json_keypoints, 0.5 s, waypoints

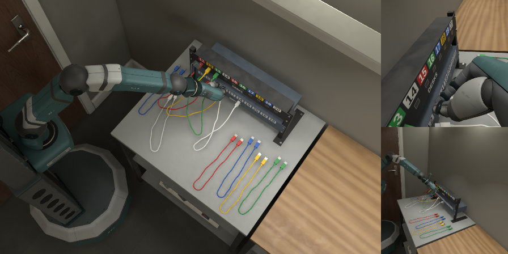R 712 -345 1009, 70 24 -67, 16 -97 -17, 0, tips 15 42 124, 17 53 126, 6 44 68. Base. Camera 111 -866 2480, 25 29 -92, 75 -67 -1
{"arm": {"points": [627.5, -374.1, 1089.0, 710.2, -335.7, 1010.4, 713.5, -355.1, 1006.9], "thumb": [14.7, 42.2, 124.4], "index": [16.5, 53.5, 125.9], "middle": [6.1, 43.8, 68.2]}, "base": [0.0, 0.0, 0.000]}

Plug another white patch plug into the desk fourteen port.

{"arm": {"points": [589.2, -359.4, 976.0, 700.3, -328.2, 939.2, 704.7, -361.7, 939.5], "thumb": [14.8, 27.3, 124.3], "index": [15.0, 67.6, 125.5], "middle": [6.1, 43.8, 73.6]}}
